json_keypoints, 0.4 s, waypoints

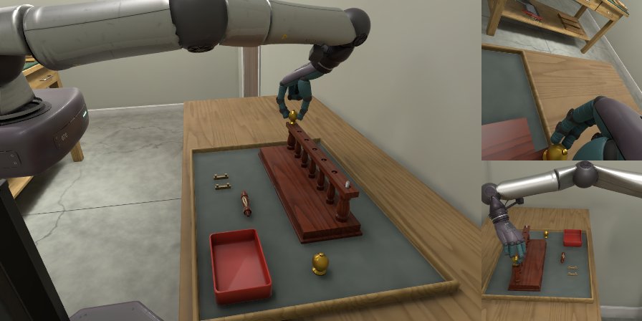R 641 151 991, 0 0 -100, -69 72 0, 23, tips 15 28 124, 24 65 126, 6 67 125, -10 40 66, -22 39 59. Base. Camera 393 -567 1265, 13 87 -48, 99 -16 -2
{"arm": {"points": [640.1, 150.6, 1111.2, 655.4, 135.5, 991.2, 625.8, 166.5, 991.1], "thumb": [15.4, 28.1, 124.3], "index": [23.6, 64.7, 125.6], "middle": [6.0, 67.1, 125.3], "ring": [-9.7, 40.5, 66.0], "little": [-21.6, 38.9, 59.2]}, "base": [0.0, 0.0, 0.000]}

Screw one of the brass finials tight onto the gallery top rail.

{"arm": {"points": [640.5, 152.5, 1110.0, 646.5, 141.3, 990.0, 634.4, 163.3, 989.9], "thumb": [15.6, 36.6, 122.0], "index": [23.3, 57.7, 124.3], "middle": [6.0, 61.4, 124.1], "ring": [-9.7, 40.5, 65.6], "little": [-21.3, 38.9, 58.3]}, "base": [-0.7, -0.3, 0.001]}
